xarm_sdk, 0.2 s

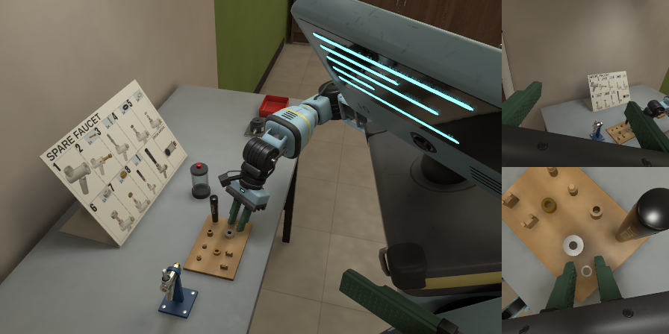R 440 -244 27, 26 31 -91, 77 -64 0, 26. L 284 326 537, 80 -60 -7, -60 -79 -14, 110. Base. Camera 309 472 795, 10 -78 -62, -99 -14 1
right.set_servo_cartesian([439.7, -243.7, 26.9, 179.9, -24.2, 50.6])
right.set_gripper_position(197)
left.set_servo_cartesian([284.1, 326.2, 537.4, -116.1, -80.8, -101.0])
left.set_gripper_position(850)
base.move(0.0, 0.0, 0.0)

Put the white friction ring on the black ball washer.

right.set_servo_cartesian([439.6, -243.6, 24.9, 179.9, -24.2, 50.6])
left.set_servo_cartesian([284.0, 326.3, 537.5, -116.0, -80.8, -101.1])
